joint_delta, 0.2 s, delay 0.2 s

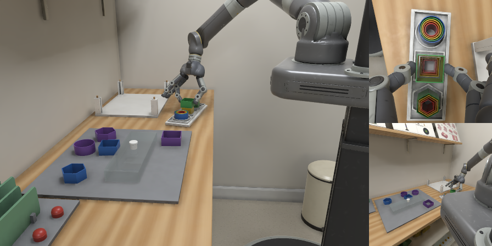R joints 53 64 34 79 -31 68 -52, 605 -225 83, -2 42 -91, 99 15 5, 50, tips 0 -39 176, 30 108 169, 0 35 178, -30 115 165. Torso joints 842. Camera -11 1010 472, 43 -83 -35, -89 -46 -1

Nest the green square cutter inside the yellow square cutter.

R494522492491500482503485t500504499i500500500m500495499r500501499
